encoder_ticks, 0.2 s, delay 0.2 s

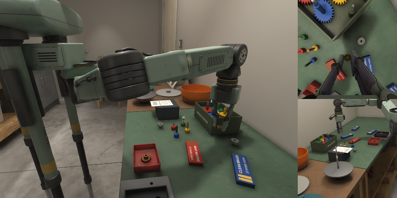R joints 63 106 -87 92 -74 92 -15, 742 -142 97, 1 0 -100, 71 -70 0, 19. Torso joints 615. Base. Camera 431 -610 382, 9 93 -35, 99 -10 -2
2769,3258,1062,3099,1211,3097,1872,19,615,0,0,2048

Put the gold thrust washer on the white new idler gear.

2667,3305,1084,3020,1253,3144,1910,0,615,0,0,2048
